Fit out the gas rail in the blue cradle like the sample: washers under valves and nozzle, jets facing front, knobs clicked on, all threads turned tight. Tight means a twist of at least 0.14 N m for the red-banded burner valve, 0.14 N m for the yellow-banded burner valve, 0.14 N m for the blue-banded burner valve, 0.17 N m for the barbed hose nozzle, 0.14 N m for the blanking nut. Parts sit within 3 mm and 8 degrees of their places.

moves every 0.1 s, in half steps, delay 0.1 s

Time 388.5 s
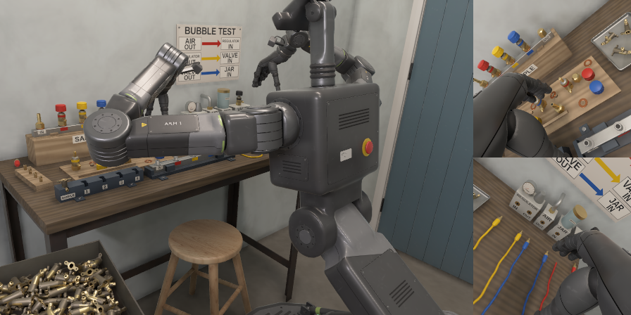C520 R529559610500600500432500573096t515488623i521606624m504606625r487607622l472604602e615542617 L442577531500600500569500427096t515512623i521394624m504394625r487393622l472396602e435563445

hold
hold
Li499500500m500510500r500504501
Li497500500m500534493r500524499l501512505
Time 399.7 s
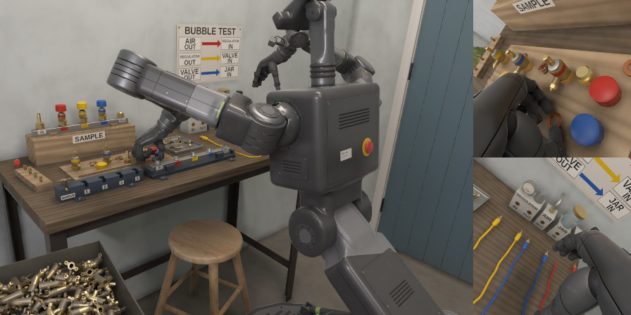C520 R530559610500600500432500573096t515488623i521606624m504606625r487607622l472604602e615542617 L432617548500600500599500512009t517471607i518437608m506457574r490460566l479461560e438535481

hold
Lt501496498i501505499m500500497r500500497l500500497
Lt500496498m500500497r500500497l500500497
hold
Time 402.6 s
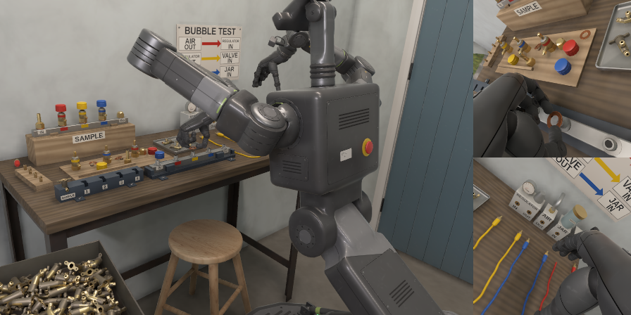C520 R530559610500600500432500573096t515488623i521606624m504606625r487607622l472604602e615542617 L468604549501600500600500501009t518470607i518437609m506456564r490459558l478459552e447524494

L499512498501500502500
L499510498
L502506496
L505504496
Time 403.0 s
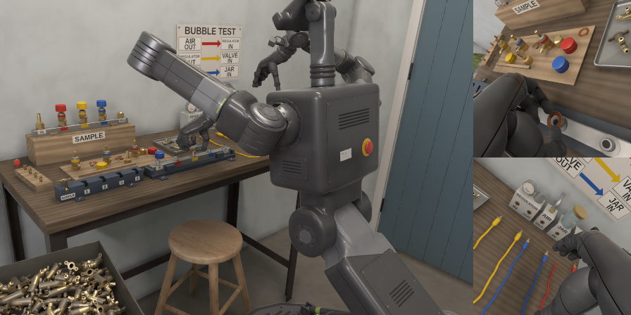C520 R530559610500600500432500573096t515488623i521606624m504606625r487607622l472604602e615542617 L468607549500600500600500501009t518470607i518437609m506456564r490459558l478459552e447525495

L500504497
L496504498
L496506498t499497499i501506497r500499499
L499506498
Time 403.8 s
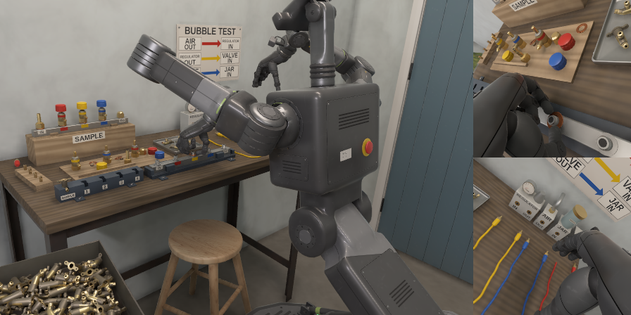C520 R530559610500600500432500573096t515488623i521606624m504606625r487607622l472604602e615542617 L468609549500600500600500501009t517471607i518437608m506456564r490458557l478459552e447527496

Lt500502499i499498500
Lt500503500i500497500
Lt500504500i500496500m500500501r500501501l500500501
Li499495500m500501505r500500503
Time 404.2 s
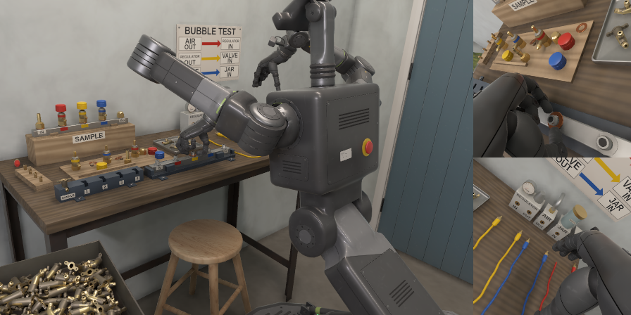C520 R530559610500600500432500573096t515488623i521606624m504606625r487607622l472604602e615542617 L468610549500600500600500501013t518473607i518434608m506456564r490458558l478458552e447527496

Lt499502500m500501507r500500504l501503503
Lm500501507r500501503l501502504
Lm500500505r500500502l500501502
Lr500500502l500500502
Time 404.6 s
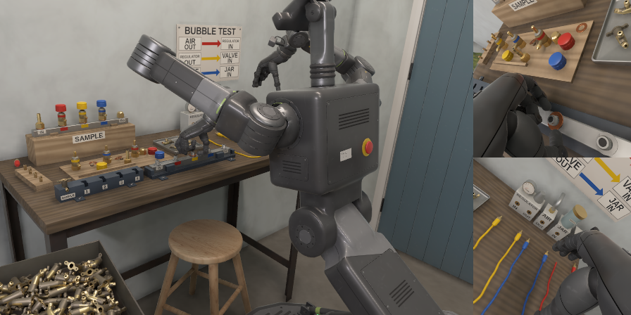C520 R530559610500600500432500573096t515488623i521606624m504606625r487607622l472604602e615542617 L468609549500600500600500501016t517475607i517431608m506457572r490459562l479461556e447527496

Lr500500502l500500502
Lm500500501r500500502
Lr500500502l500500502
hold
L502496499l500500502
L498482501500502500500r500501501
L491470504t500501500
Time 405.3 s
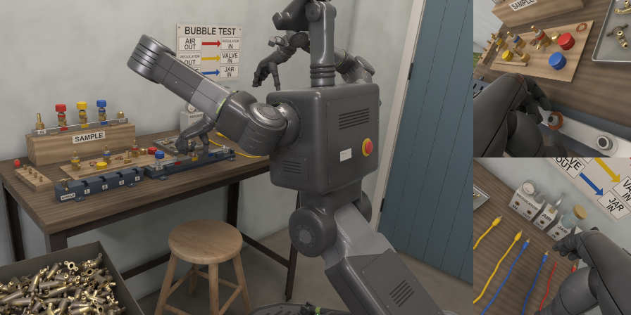C520 R530559610500600500432500573096t515488623i521606624m504606625r487607622l472604602e615542617 L468609549500600500600500501017t517476607i517431608m506457574r490459565l478461559e447527496

L472466516502506499500r500501501l501500500e500484480
L453470530502510499500
L432478546500514500500
L419486555500516500500
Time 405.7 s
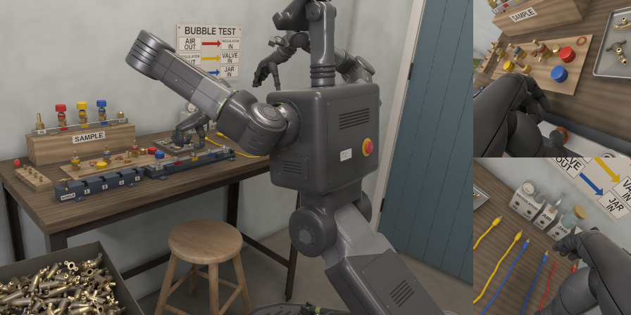C520 R530559610500600500432500573096t515488623i521606624m504606625r487607622l472604602e615542617 L461603554500600500600500495018t517476607i517431608m506457574r490460566l479461560e446525492

L409494562500520500500e488516491
L406500565501520502500e493516500
L408506561501520502500e493522508
L417512557503518500500e492530513
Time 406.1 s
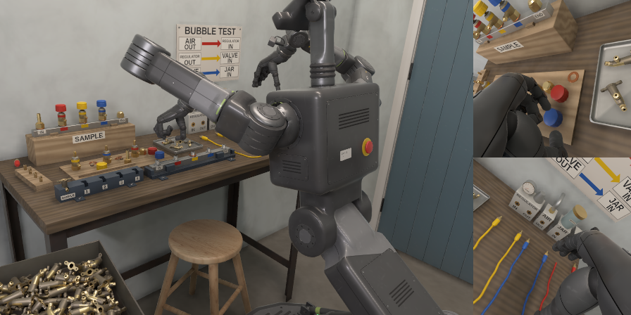C520 R530559610500600500432500573096t515488623i521606624m504606625r487607622l472604602e615542617 L443602567500600499598500482018t517476607i517431608m506457574r490460566l479461560e444529491

L429516548503516500500e495530514
L443526537503512500500
L465530523501508502500
L482530513501506502500
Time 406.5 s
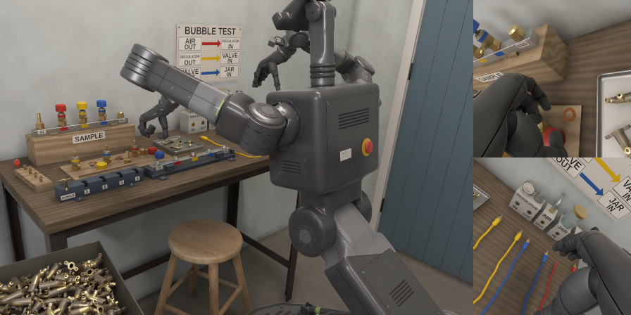C520 R529559610500600500432500573096t515488623i521606624m504606625r487607622l472604602e615542617 L429607576501600500596499473018t517476607i517431608m506457574r490460566l479461560e443535494

L494518505
hold
hold
hold
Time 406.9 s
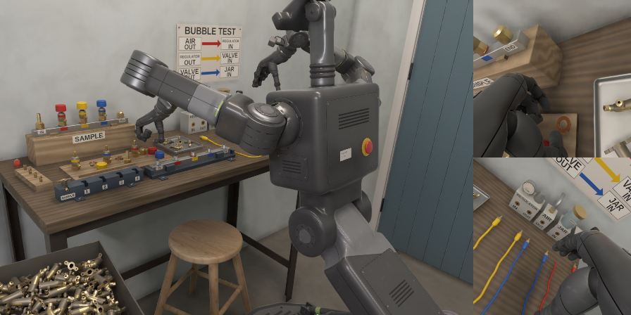C520 R530559610500600500432500573096t515488623i521606624m504606625r487607622l472604602e615542617 L428610577500600500596500471018t517476607i517431608m506457574r490460566l479461560e443536495

L503510498
L503522498502498499500
L503526498
L500520497
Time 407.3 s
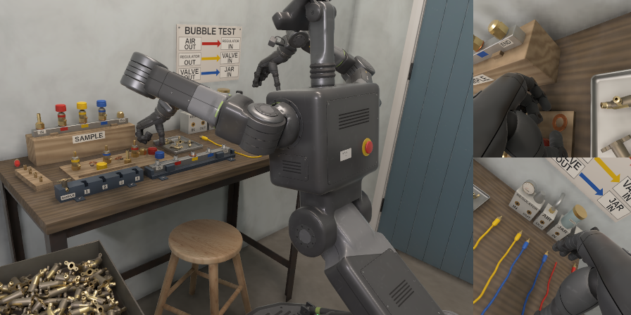C520 R530559610500600500432500573096t515488623i521606624m504606625r487607622l472604602e615542617 L428614577500600500596500471018t517476607i517431608m506457574r490460566l479461560e442538495

L500516497
L500512497
L500508500
hold
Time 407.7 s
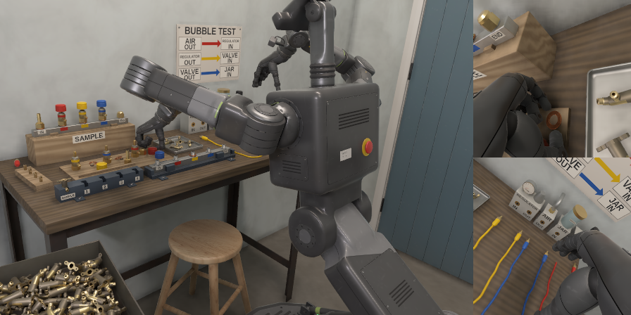C520 R530559610500600500432500573096t515488623i521606624m504606625r487607622l472604602e615542617 L428617577500600501596500472017t517476607i517431608m506457574r490460566l479461560e442540496

L500502497i500499500
hold
Lt501495500i501505501
Li501504501
Li501505501
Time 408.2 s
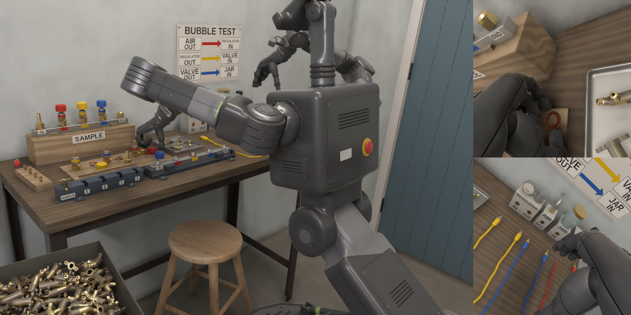C520 R530559610500600500432500573096t515488623i521606624m504606625r487607622l472604602e615542617 L428617577500600501596500472013t517473607i518434608m506457574r490460566l479461560e442540496

Li500505500
Lt500498500i500505500
Lt500498500i500505500
Lt500501499i500501499
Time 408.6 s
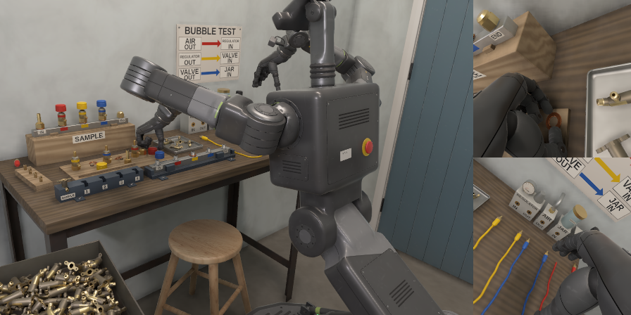C520 R530559610500600500432500573096t515488623i521606624m504606625r487607622l472604602e615542617 L428617578500600501596500472009t517472607i518438608m506457574r490460566l479461560e442540496

Lt500498498i500503498m500500498r500500498l500500498
Lm500500497r500500497
Lt500496499i500504499m500500497l501500497
Lt500497499i501504499m500500497r500500497
Lm500500497r500500497l501500498
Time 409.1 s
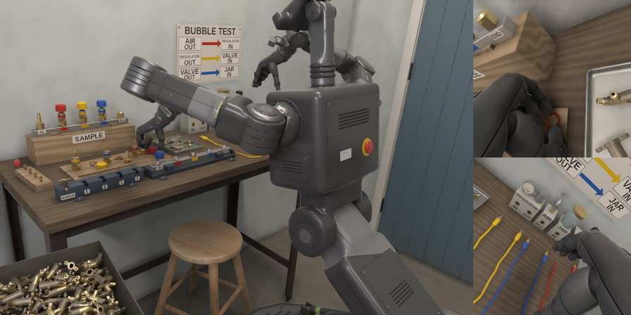C520 R530559610500600500432500573096t515488623i521606624m504606625r487607622l472604602e615542617 L428617577500600501596500471009t517471606i518437607m506457571r490460563l479461557e442540496

Li501505499m500500497l500500498
L500496497m500500497r500500497l500500498
L502490499e505490506
L502484499m500500497r500499498l500499498
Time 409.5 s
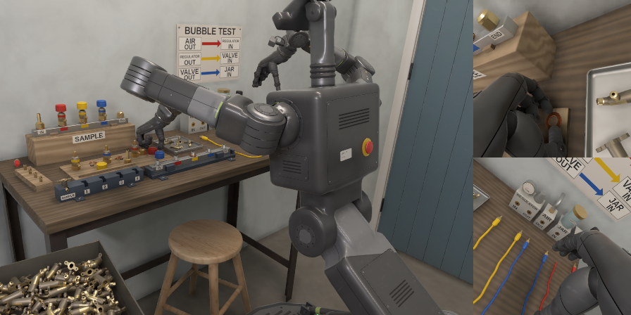C520 R530559610500600500432500573096t515488623i521606624m504606625r487607622l472604602e615542617 L428617577500600501596500472009t518471607i518437608m506457567r490460560l479461555e442539496

L502478499
L502472493500502500500
L506464485m500499499r499499499l500499499
L517460470500504500500
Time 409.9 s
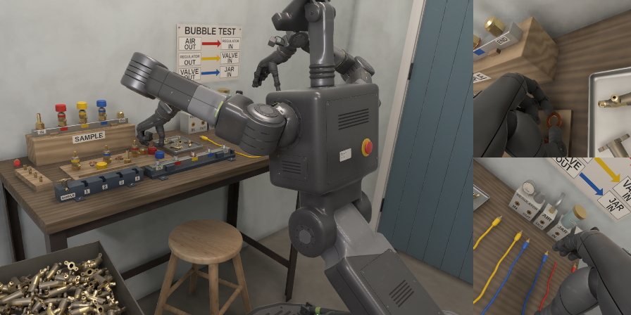C520 R530559610500600500432500573096t515488623i521606624m504606625r487607622l472604602e615542617 L428612577500600500596500471009t518471607i518437608m506457565r490459558l479460553e442536494

L534460452500508500500
L547466430500512500500e491468437
L560472410500514500500e489470426
L568480400499514498500e490476420
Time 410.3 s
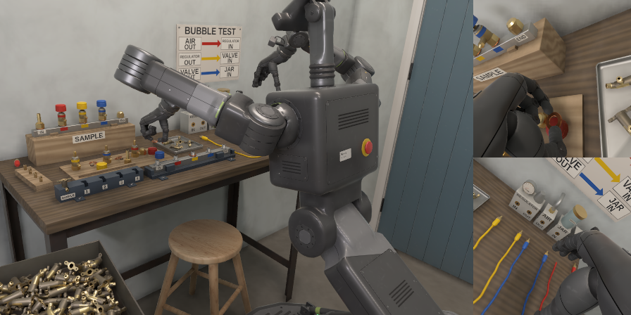C520 R530559610500600500432500573096t515488623i521606624m504606625r487607622l472604602e615542617 L436605566500600501594500465009t518471607i518437608m506456564r490459558l478459552e440530482

L571484397499514498500e492482419
L566492404499514498500e495494429
L556496418500512500500e495498436
L545498437500510500500e498500454
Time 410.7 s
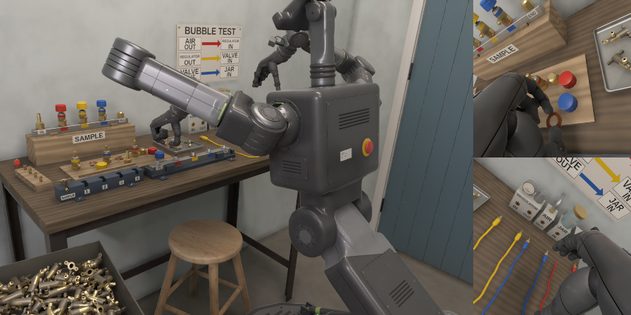C520 R530559610500600500432500573096t515488623i521606624m504606625r487607622l472604602e615542617 L449602547500600501590500456009t518471607i518437608m506456564r490459558l478459552e439528466

L536500448497508500500
L524498465497506500500
L512498483
L504498495
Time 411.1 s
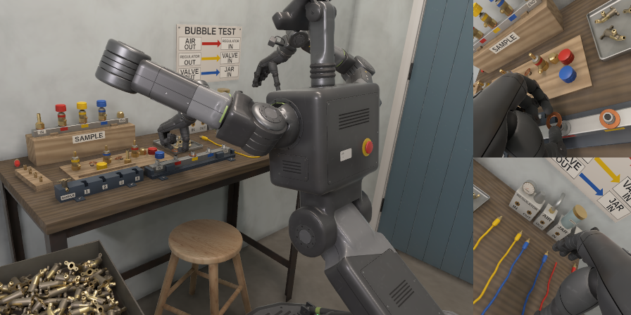C520 R529559610500600500432500573096t515488623i521606624m504606625r487607622l472604602e615542617 L456603538500600500587500451009t518471607i518437608m506456564r490459558l478459552e439528461

hold
hold
hold
L499502498
L497508500
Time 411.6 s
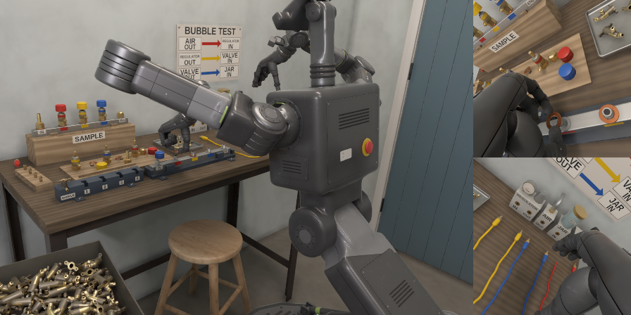C520 R529559610500600500432500573096t515488623i521606624m504606625r487607622l472604602e615542617 L456603537500600500587500451009t518471607i518437608m506456564r490459558l478459552e439528461

L497512500
L500512500
L502512499
L502510499
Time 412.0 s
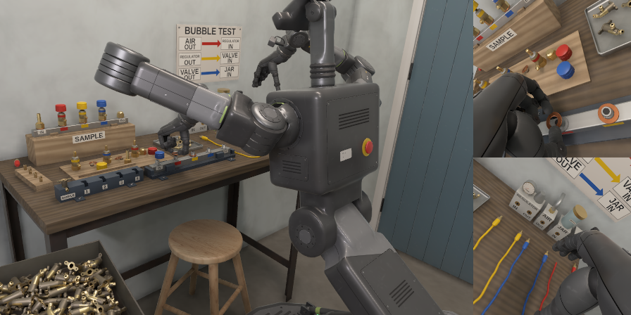C520 R529559610500600500432500573096t515488623i521606624m504606625r487607622l472604602e615542617 L455606538500600500587500451009t518471607i518437608m506456564r490459558l478459552e438530462

L503508498
L505504496
L500504497
L497504500
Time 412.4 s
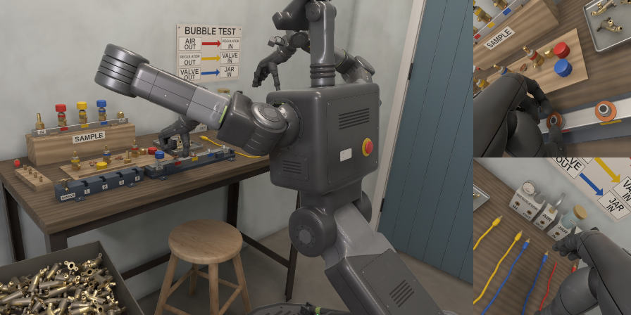C520 R529559610500600500432500573096t515488623i521606624m504606625r487607622l472604602e615542617 L456607538500600500587500451009t518471607i518437608m506456564r490459558l478459552e438531463

L497506500
L502506499
L500506497
L500506497t499499499i500504498
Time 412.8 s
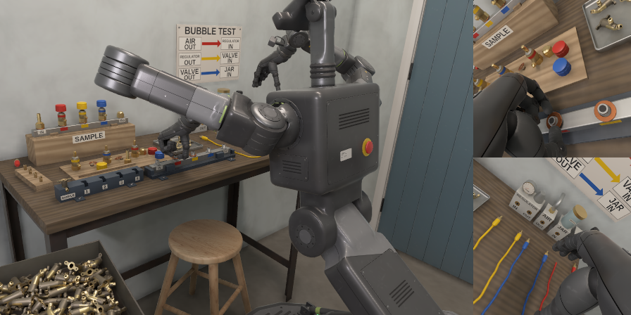C520 R529559610500600500432500573096t515488623i521606624m504606625r487607622l472604602e615542617 L455609538500600500587500451009t518471607i518437608m506456564r490459558l478459552e437531463

Lt500500499i500501499
Lt500501500i500499500
Lt500501500i500498500
Lt500502500i500497500
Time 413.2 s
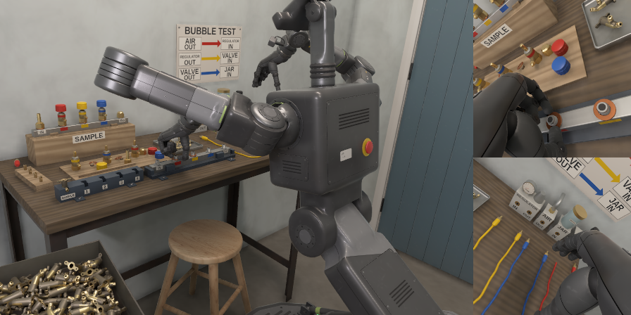C520 R529559610500600500432500573096t515488623i521606624m504606625r487607622l472604602e615542617 L455609538500600500587500451010t518472607i518436608m506456564r490459558l478459552e437532463

Lt499505500i499494500m500501504r500500502l500501502
Lt499503500m500500506l501502503
Lm500500506r500501506l501502503
Lm500500506l501502503
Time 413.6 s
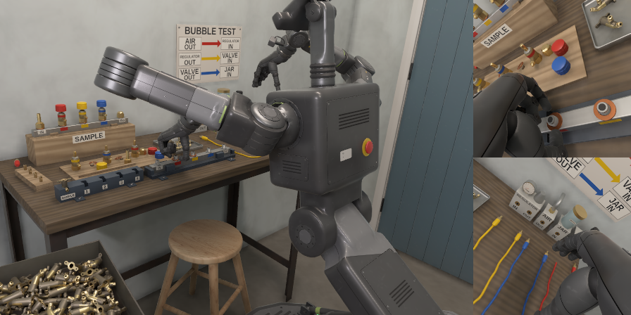C520 R529559610500600500432500573096t515488623i521606624m504606625r487607622l472604602e615542617 L455609538500600500587500451017t517475607i517431608m506456570r490459561l479461555e437532463

Lr500501505l501501503
Lr500500502l500500502
L502500499m500500501r500500502
Ll500500501
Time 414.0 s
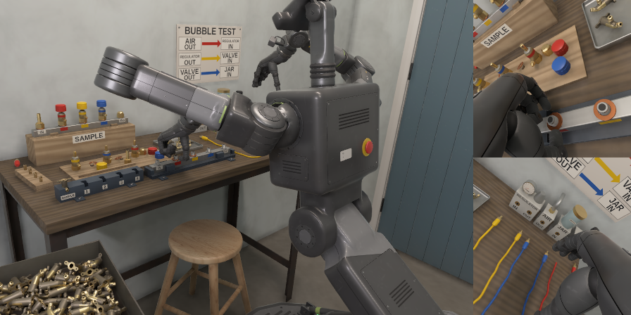C520 R529559610500600500432500573096t515488623i521606624m504606625r487607622l472604602e615542617 L455609538500600500587500451016t517475607i517431608m506457574r490460565l479461558e437532463

L502496499l500500501
L499480498500502500500l500500501e504484489
L496462498502504499500
L486448495500508500500
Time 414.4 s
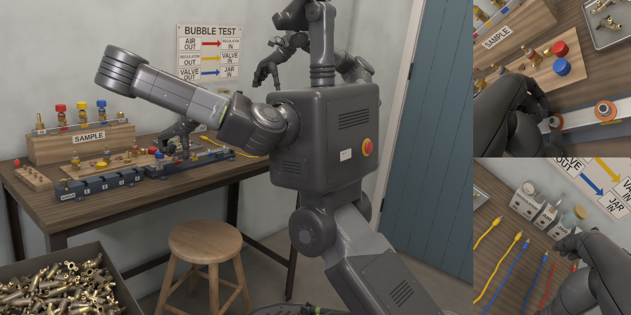C520 R529559610500600500432500573096t515488623i521606624m504606625r487607622l472604602e614542617 L455606538500600500587500450016t517475607i517431608m506457574r490460566l478461559e438530461

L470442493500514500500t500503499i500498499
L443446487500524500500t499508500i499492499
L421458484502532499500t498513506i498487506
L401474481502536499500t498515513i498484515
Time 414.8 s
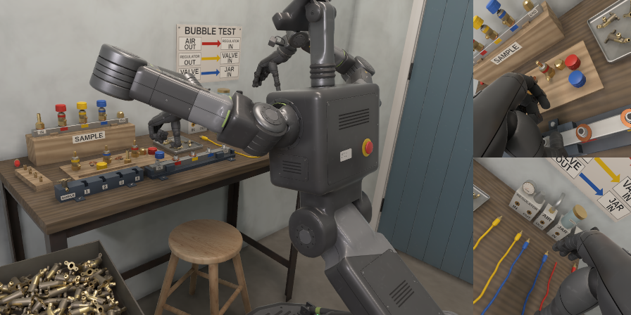C520 R530559610500600500432500573096t515488623i521606624m504606625r487607622l472604602e615542617 L445596536501600500578500438027t516482608i516423609m506457574r490460566l478461559e439532446

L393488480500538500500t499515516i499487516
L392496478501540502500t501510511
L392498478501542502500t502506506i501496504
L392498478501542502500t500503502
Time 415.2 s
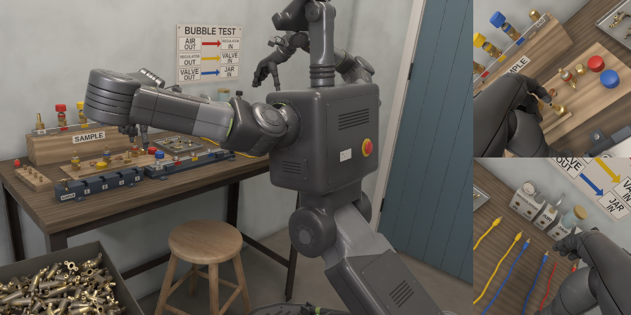C520 R529559610500600500432500573096t515488623i521606624m504606625r487607622l472604602e614542617 L422595532501600500558500419050t516498624i515409625m506457574r490460566l478461559e441541433

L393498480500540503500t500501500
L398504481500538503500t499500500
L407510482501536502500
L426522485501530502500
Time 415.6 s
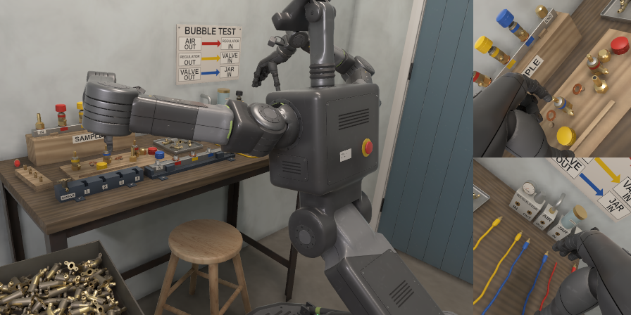C520 R529559610500600500432500573096t515488623i521606624m504606625r487607622l472604602e614542617 L401596528501600500535500406051t515498624i515408626m506457574r490460566l478461559e439545434

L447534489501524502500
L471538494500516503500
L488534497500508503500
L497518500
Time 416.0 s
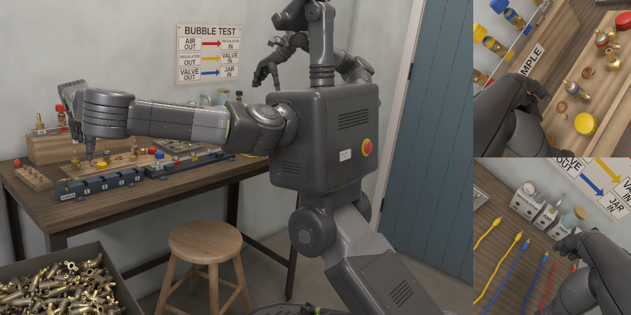C520 R529559610500600500432500573096t515488623i521606624m504606625r487607622l472604602e614542617 L393603527500600500523500403051t515498625i515408626m506457574r490460566l478461559e438548437

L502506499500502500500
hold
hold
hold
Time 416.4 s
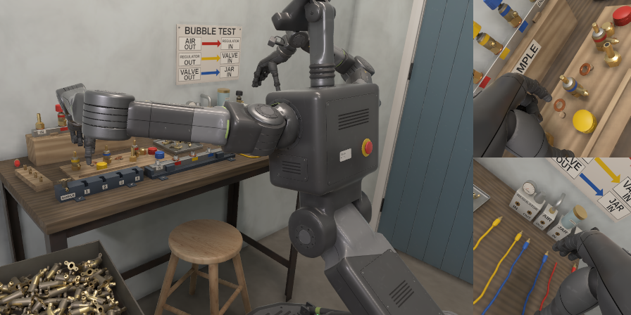C520 R529559610500600500432500573096t515488623i521606624m504606625r487607622l472604602e615542617 L393605527501600500523500403051t515498625i515408626m506457574r490460566l478461559e437548437

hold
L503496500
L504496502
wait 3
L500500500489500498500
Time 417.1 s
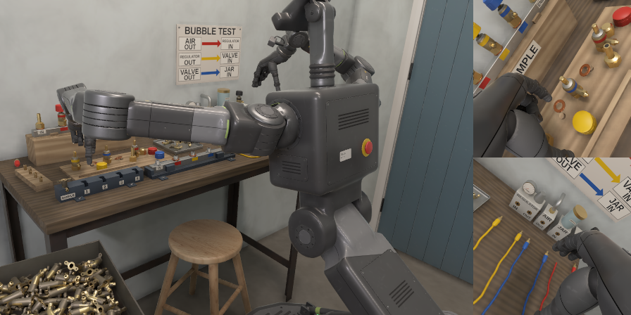C520 R529559610500600500432500573096t515488623i521606624m504606625r487607622l472604602e614542617 L393604527501600500523500403051t515498625i515408626m506457574r490460566l478461559e437548438

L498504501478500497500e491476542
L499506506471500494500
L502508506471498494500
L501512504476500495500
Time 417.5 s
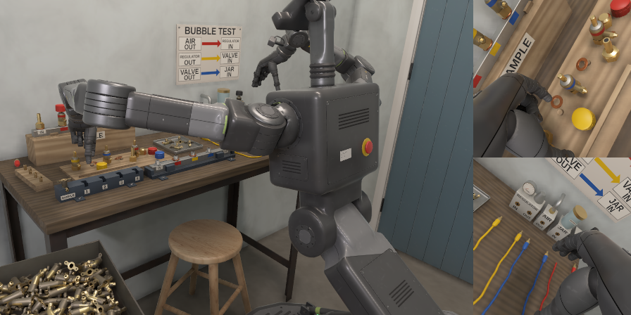C520 R529559610500600500432500573096t515488623i521606624m504606625r487607622l472604602e615542617 L393606527504598483522482404051t515498625i515408626m506457574r490460566l478461559e436544447

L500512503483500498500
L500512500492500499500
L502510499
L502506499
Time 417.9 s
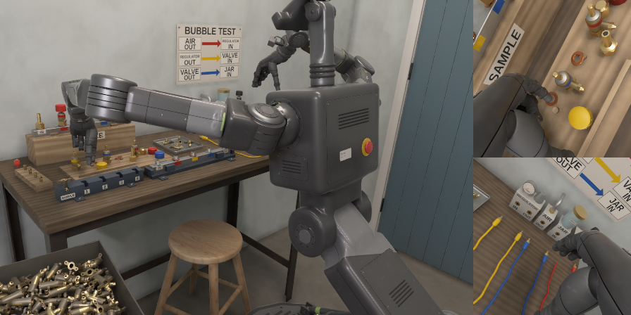C520 R529559610500600500432500573096t515488623i521606624m504606625r487607622l472604602e615542617 L393609527506597475522474406051t515498625i515408626m506457574r490460566l478461559e435544452

L503502500
L503500508
L504498515
L503498520
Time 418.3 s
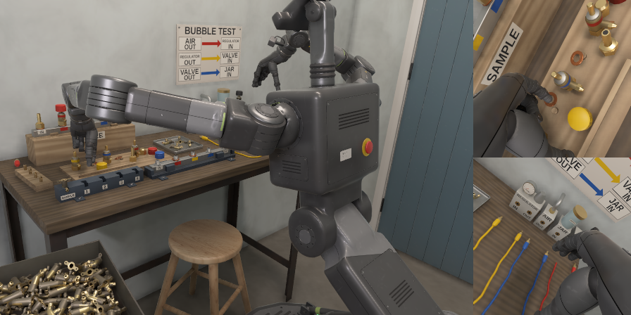C520 R529559610500600500432500573096t515488623i521606624m504606625r487607622l472604602e615542617 L393609529506597475522475406050t515498625i515409626m506457574r490460566l478461559e435544453

L503498520
L503498520
L502498519i500498499
L501498512i499497499
